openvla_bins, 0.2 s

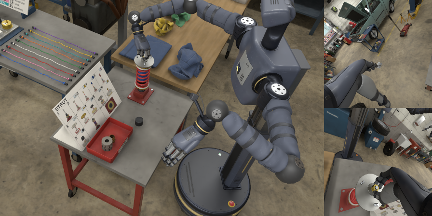R -102 -292 1814, -11 64 76, 50 70 -51, 10, tips 14 34 124, 23 61 125, 5 57 123, -10 43 56, -22 42 51. L 59 157 1147, -11 64 76, 86 -32 40, 96, tips 15 12 123, 21 -106 124, 4 -106 125, -13 -107 122, -28 -104 102. Base. Camera 1512, 11 -65 -76

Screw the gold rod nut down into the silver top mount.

128 128 128 117 182 191 0 128 128 128 128 128 128 128 128 128 128 128 128 128 128 128 128 128 128 128 128 128 255 128 128 128 128 128 128 128 128 128 128 128 128 128 128 128 128 128 128
